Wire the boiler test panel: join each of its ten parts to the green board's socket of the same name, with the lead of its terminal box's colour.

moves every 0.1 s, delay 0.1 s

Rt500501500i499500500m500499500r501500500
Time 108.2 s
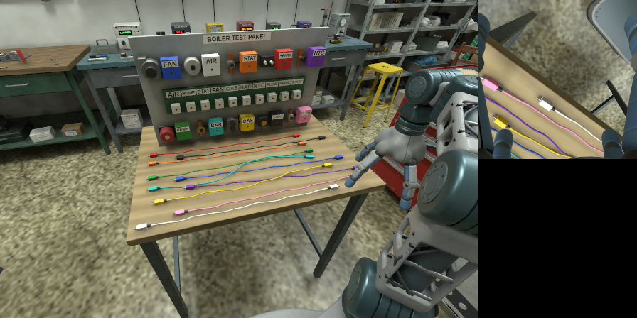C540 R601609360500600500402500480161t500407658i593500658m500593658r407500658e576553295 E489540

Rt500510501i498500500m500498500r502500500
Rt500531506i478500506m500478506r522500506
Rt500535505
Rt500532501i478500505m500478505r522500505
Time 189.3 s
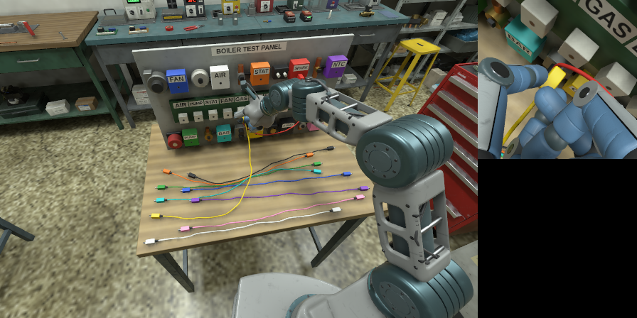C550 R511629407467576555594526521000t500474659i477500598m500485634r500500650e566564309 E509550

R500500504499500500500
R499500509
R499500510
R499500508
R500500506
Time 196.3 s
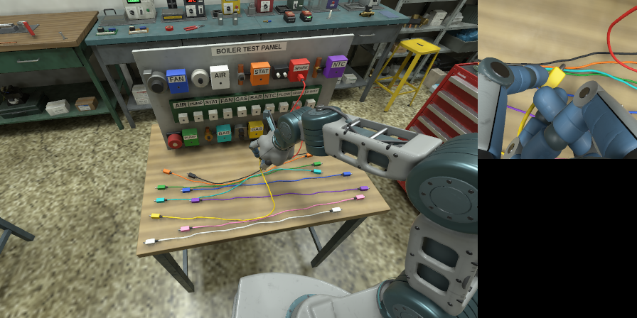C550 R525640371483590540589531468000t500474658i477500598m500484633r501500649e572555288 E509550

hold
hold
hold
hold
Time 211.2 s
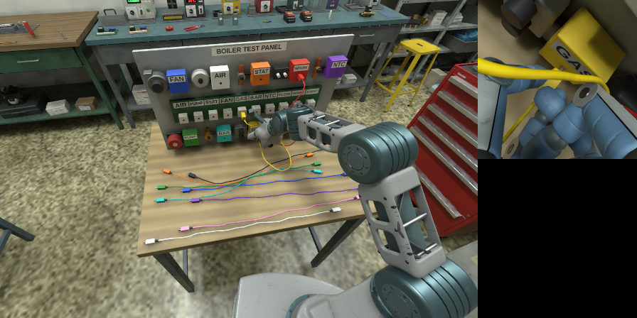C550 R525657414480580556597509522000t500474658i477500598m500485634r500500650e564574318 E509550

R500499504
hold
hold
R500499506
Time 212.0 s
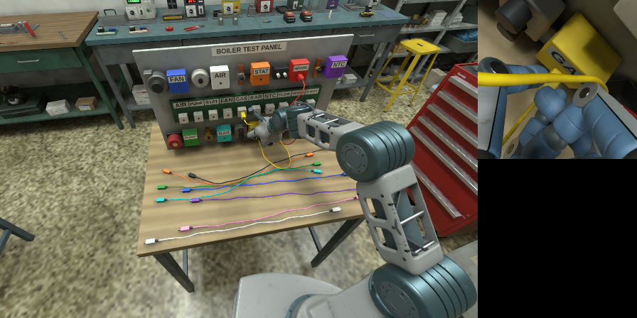C550 R525657416480581555597509522000t500474658i477500598m500485634r500500650e564575319 E509550

hold
R501500506
R501499507
hold
R501499508
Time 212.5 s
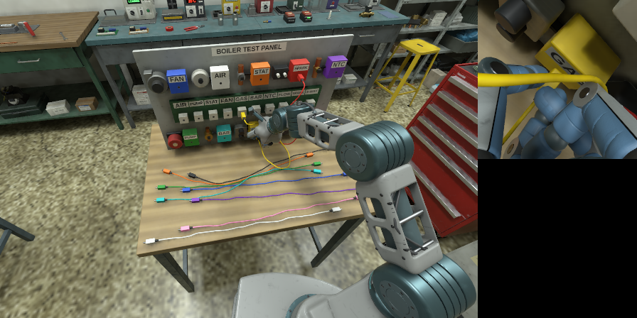C550 R525657416480581555597509522000t500474658i477500598m500485634r500500650e564575320 E509550

R501499508501502500500
hold
hold
R501499502
R500499497
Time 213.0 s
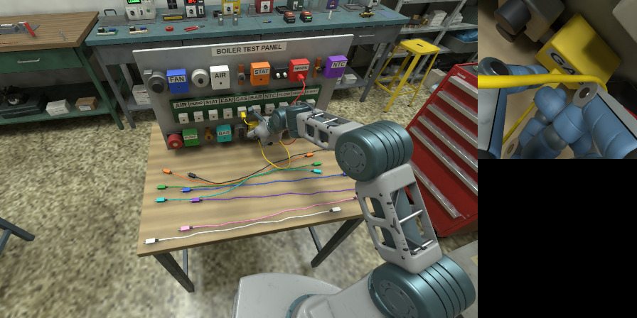C550 R525657416480581555597509522000t500474658i477500598m500485634r500500650e564575320 E509550

R500499497
R500499497
hold
hold
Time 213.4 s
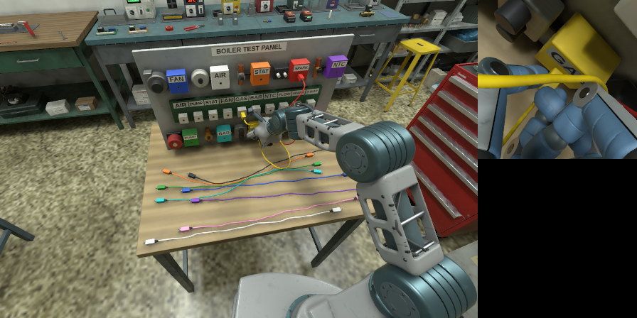C550 R525657415480580556597509521000t500474658i477500598m500485634r500500650e564575318 E509550

Rt500494498r504500498
Rt500486497r505500497
Rt500488495r505500496
Rt500483498r504500497
Rt500493502r503500498
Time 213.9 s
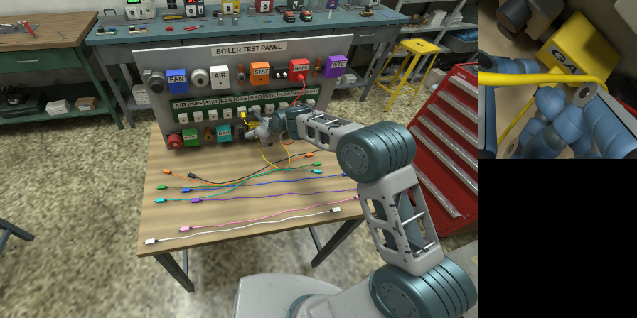C550 R525657415481580556597509521004t500462654i477500598m500485634r499500651e564575318 E509550

Rt500500503
Rt500505503
hold
Rt500502501
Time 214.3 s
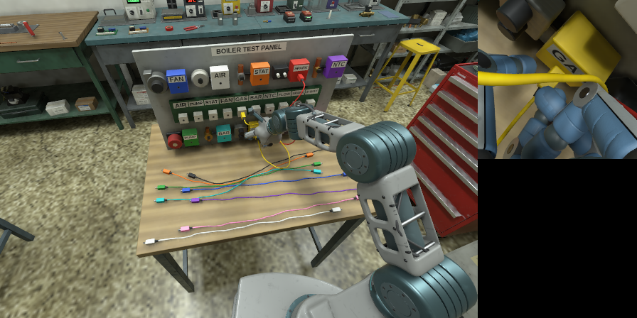C550 R525657415481580556597509521007t500459657i477500598m500486635r499500651e564574318 E509550

Rt500501500
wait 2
R501493491
R503485481
R505478468
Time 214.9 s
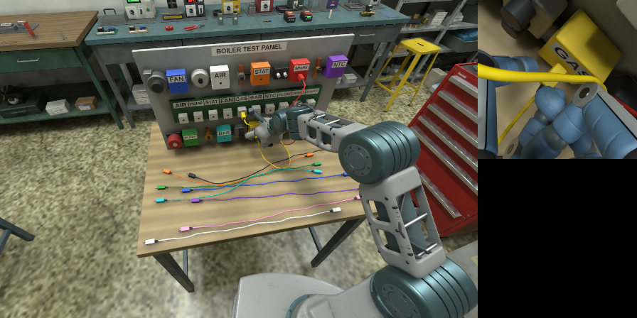C550 R525655412480580556597509521006t500461658i477500598m500486635r499500651e564574316 E509550

R508476458
R509477451
R511480450
R513480458499503500500
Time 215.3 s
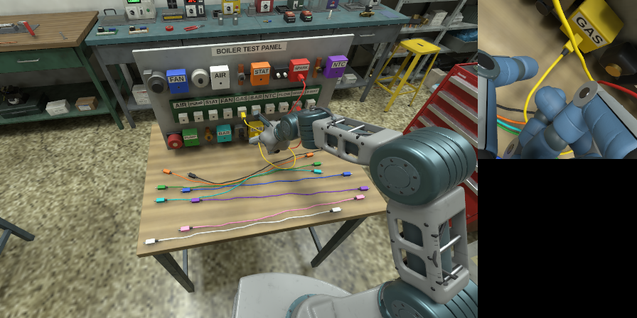C550 R528646394480580557597509521006t500461658i477500598m500486635r499500651e569564301 E509550

R515478469499507500500
R515478479499512501500
R515481487499517501500e501495480
R516484492500519501500
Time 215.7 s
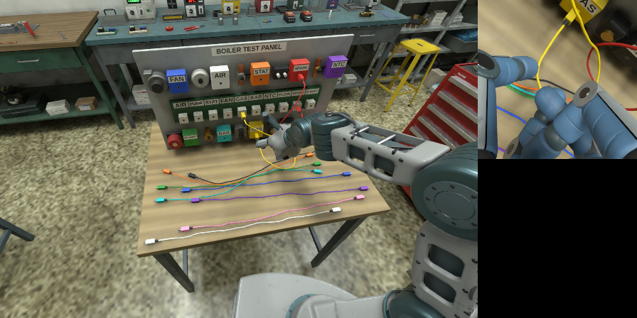C550 R535637382486580559599510509006t500461658i477500598m500486635r499500651e573556286 E509550

R518487493500520501500
R520490494500520502500
R521493494500519501500
R522496494501519501500e499496499
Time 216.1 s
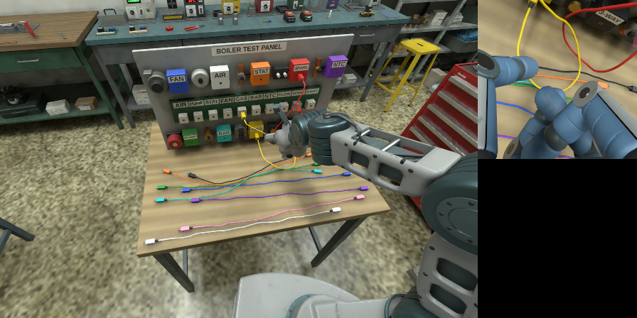C550 R543632379501580560597513480006t500461658i477500598m500486635r499500651e573555281 E509550

R522499494501519501500
R523500496501520501500
R522501495501520501500
R521502495501519500500
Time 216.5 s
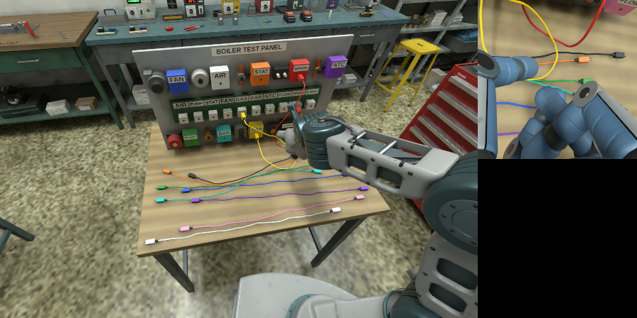C550 R552631377515579559589515458006t500461658i477500598m500486635r499500651e572555281 E509550

R521504496501519500500
R521506497501519501500
R521508498502519501500
R520510498501519500500
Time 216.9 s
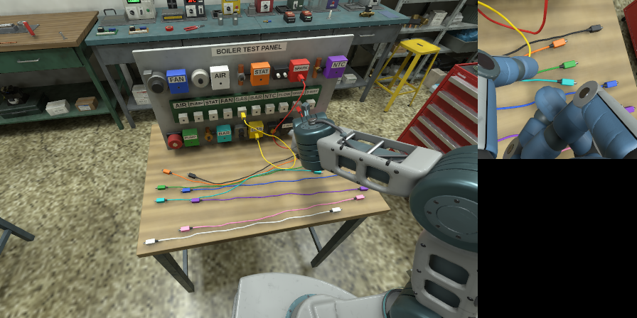C550 R562633375531579554571518432006t500461658i477500598m500486635r499500651e570556283 E509550

R519512499501519500500
R517514500502519500500
R515516500502519500500
R513519501501519500500
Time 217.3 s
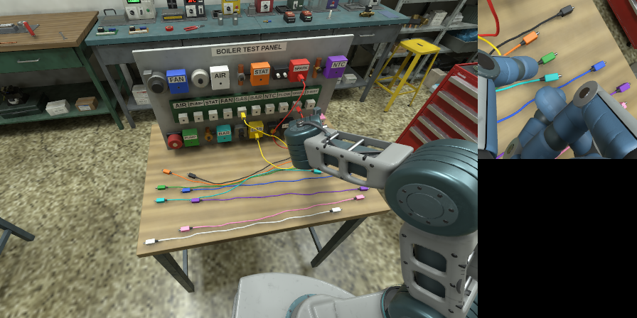C550 R570638375544578545550520416006t500461658i477500598m500486635r499500651e566559289 E509550

R511521502501520500500
R508522503502519500500e484523525
R506523503502519500500
R504524503502519500500
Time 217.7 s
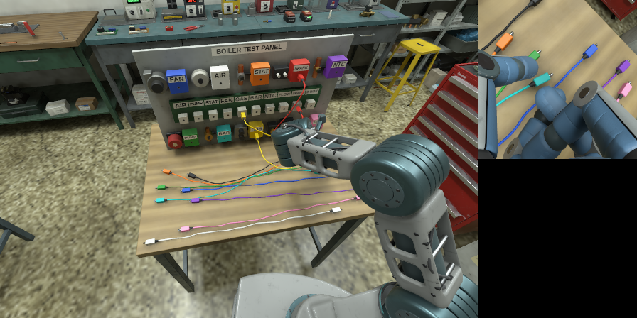C550 R575647375555577532524522405006t500461658i477500598m500486635r499500651e561566299 E509550

R503524504502519499500
R502524504501519499500
R501524504501518499500e486530527
R501524504501514500500e490530521
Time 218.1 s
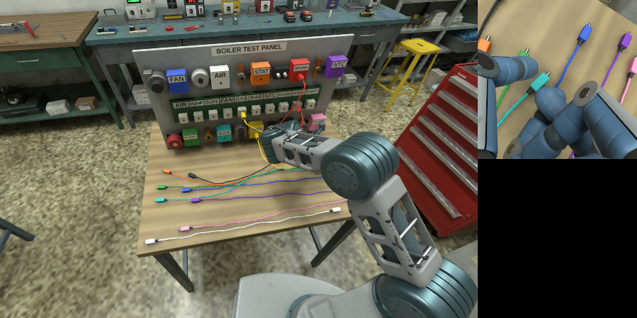C550 R576657376563576517497524403006t500461658i477500598m500486635r499500651e555576311 E509550

R502523503501509500500e494527514
R502514502e497516508
R501505501
hold
